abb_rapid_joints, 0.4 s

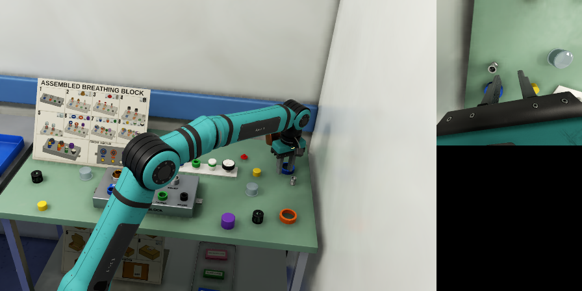R joints 60 27 73 0 80 -77, 492 -744 872, 0 1 -100, -28 96 0, 36. Base. Camera -713 -251 1845, 80 -17 -57, -16 -98 5
MoveAbsJ [60.0,26.9,72.9,0.3,80.1,-76.6], vmax, fine, tool0;
g_MoveTo 35.8;
Set_base [0.0,0.0,0.0];

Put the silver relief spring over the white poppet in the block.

MoveAbsJ [61.2,30.8,68.6,0.1,80.2,-76.6], vmax, fine, tool0;
Set_base [0.0,-0.1,0.0];
